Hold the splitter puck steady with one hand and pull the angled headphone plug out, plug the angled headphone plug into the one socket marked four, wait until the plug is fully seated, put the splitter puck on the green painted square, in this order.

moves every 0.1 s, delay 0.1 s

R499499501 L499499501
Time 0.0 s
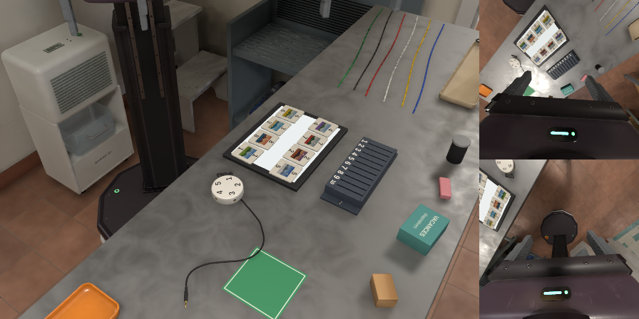C543 R439595437500600500401500483110e367505458 L546584429500600500599500517110e538509505

hold
L502499503
L506499505499501500500
L511499507497502501500
L515499510497502501500
L520500514497503501500
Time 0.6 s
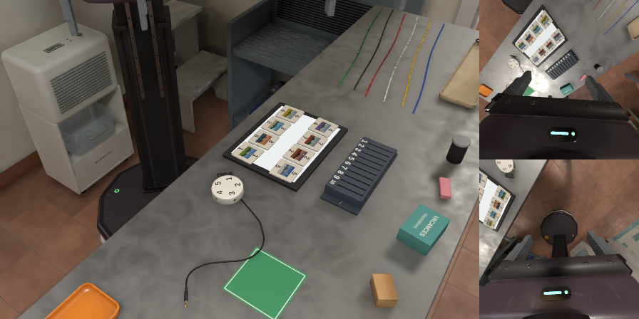C543 R439595437500600500401500483110e367505458 L550584431499600498599502515110e540511509

L522502515496504502500
R498500501 L524505517495505502500
L525508519495506502500e513511523
L523512520494508503500e513514524
L520517520493510504500
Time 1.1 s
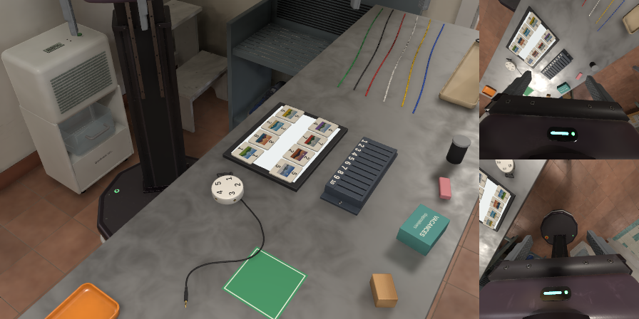C543 R439595437500600500401500483110e367506458 L563587440494599490600507505110e548517522

L517523520493511504500
L512528517493513505500
L504533513492515505500
L497537508491517505500e517538517
L492540503490520504500e516541512
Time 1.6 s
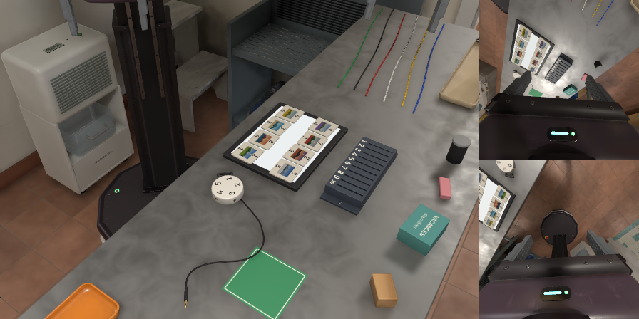C543 R439595437500600500401500483110e367506458 L570603448480596478597515478110e557534535

L488543499490523501500e514542506
L484544494489525497500e512544502
L478544488488528496500e510544495
L469542482488531495500e508542486
L461538476488532493500e506540480
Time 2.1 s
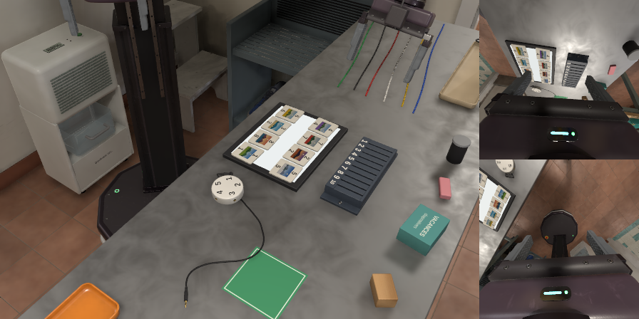C543 R439595437500600500401500483110e366506457 L562627444469591471575505434110e563557535

L455533472487534492500e504539475
L451528470486536491500e502537470
L448522468486537490500e499528465
L445515467485538488500e497520461
L445510468485539486500e495513459
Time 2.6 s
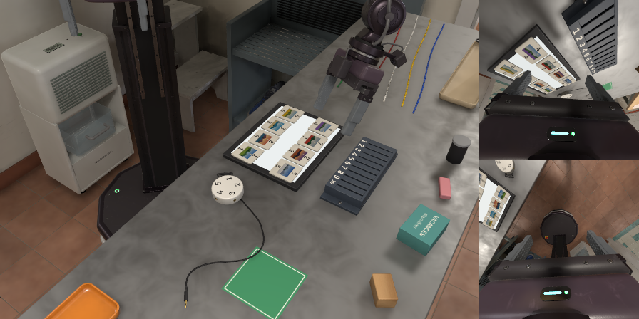C543 R439596437500600500401500483110e367505457 L536643427464589472515476404110e563573518

L447506471485539485500e492510457
L450501473485538484500e490504457
L454499477486537483500e489498460
L459496479486535482500e488494462
L464494481487533481500e487490464
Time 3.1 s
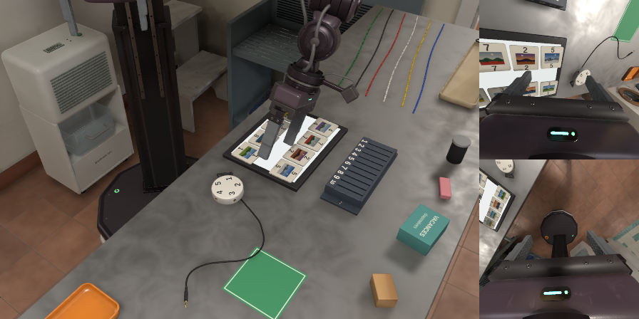C543 R439595437500600500401500483110e367505457 L509645411471592472440460431110e558574496

L469493484488531481500e487487468
L474492485489529482500e486486471
L479492487490526483500e487484475
L484492489491524483500e485485477
L488492490492521484500e488484480
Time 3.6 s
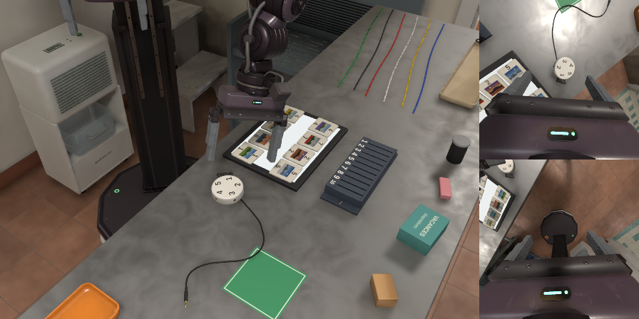C543 R439596437500600500401500483110e367506458 L495642402486593465404479484110e552566481

L490492492494517486500e488486482
L493493494495514488500e489488485
L495494494496511490500e491489490
L496496496497508493500e493494492
L497496498498505496500e496496496
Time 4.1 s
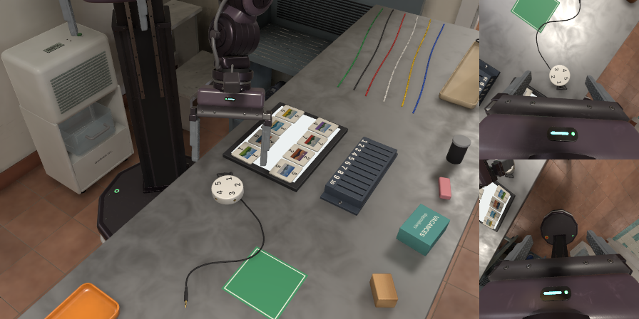C543 R439595437500600500401500483110e367505457 L491639397497591458401503513110e547559475

L499497500499502498500
hold
hold
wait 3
L498499502
hold
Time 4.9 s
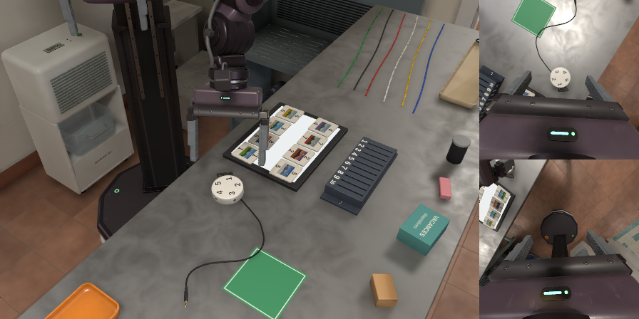C543 R439595437500600500401500483110e367506458 L491638397498590457401505516110e546559475

hold
hold
R500500500498515497460 L499515502499501500468
R501500499496531494460 L498530503
R502501498496540492460 L498533503500500499500
R503501497496545490500 L498527501
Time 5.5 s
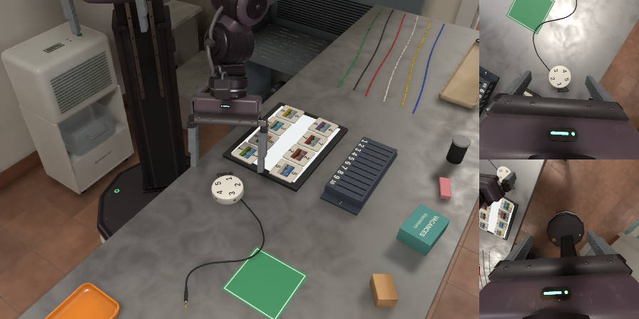C543 R440596437505600496401505514109e362509455 L491647398498590457402506517102e546563474

R504502496497546488460 L499522501
R504502495499545488460e489510493 L499517501
R504502496500539488460 L499511502
R504502497500531490460 L500507502
R502501498500518494460
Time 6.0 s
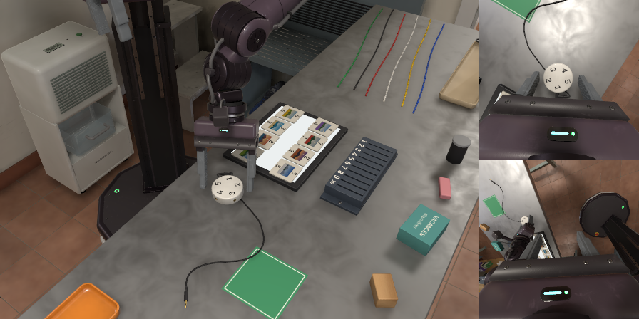C543 R442597434518597484444524579061e356514452 L490657398498590457402506517078e545567473

R500500500500506498468
hold
hold
hold
hold
hold
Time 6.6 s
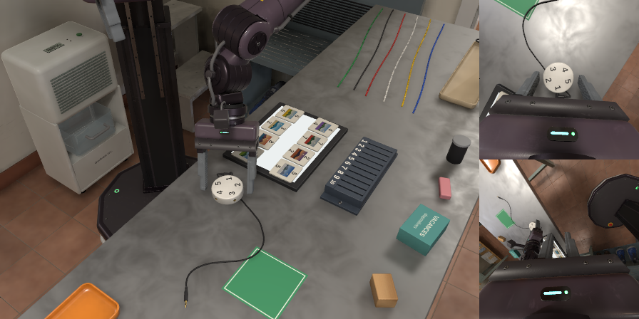C543 R443597433519596482453525585022e356515451 L490657398498590457402506517078e545567473

hold
R499499502
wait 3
R500500500501507497500 L499500501500501500460
R502501498501516494500 L499500501500501500460
R504503496502526490500 L500499501500500500460
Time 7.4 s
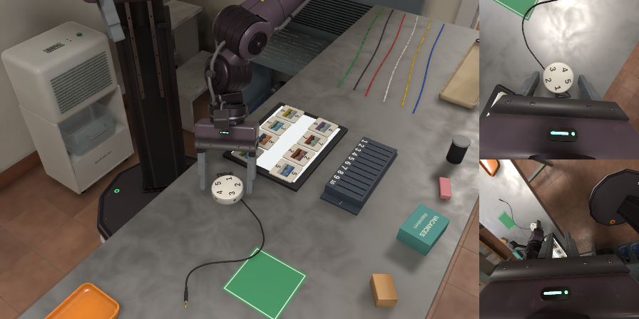C543 R443598433521596481464526590022e355516451 L490657398498590457402506517078e545567473

R506504494503535486500e496509494
R508505492505541482500
R509505491507545479500 L499499501500500500460
R510506491508546477500 L499499501500500500460
R511507490509546476500e497516490 L499499501500500500490
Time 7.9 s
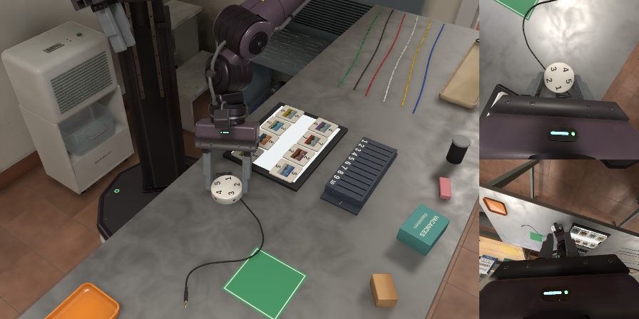C543 R448601428534589470545513588022e352523446 L490657398498590457402506517059e545567473

R511507490511545475500e497516490 L500499501500500500490
R511507490513543473500e497518490 L500498501500500500490
R511507490514542472500 L499491501
R511507490515541471500 L499483501
R512507490516539469500 L499474501499499500500
